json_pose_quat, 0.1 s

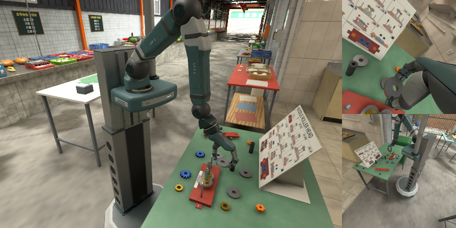R 511 79 136, 1 0 -100, 99 13 1, 49, tips 15 14 124, 24 78 126, 7 79 125. Base. Camera 795 -515 652, -64 64 -44, 70 71 1
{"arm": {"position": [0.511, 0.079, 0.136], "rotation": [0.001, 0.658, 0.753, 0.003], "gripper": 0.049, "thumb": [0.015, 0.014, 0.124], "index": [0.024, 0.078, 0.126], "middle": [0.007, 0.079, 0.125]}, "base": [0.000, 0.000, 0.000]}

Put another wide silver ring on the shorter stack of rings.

{"arm": {"position": [0.475, 0.066, 0.150], "rotation": [0.000, 0.663, 0.749, -0.002], "gripper": 0.034, "thumb": [0.016, 0.027, 0.123], "index": [0.023, 0.072, 0.125], "middle": [0.007, 0.073, 0.124]}}
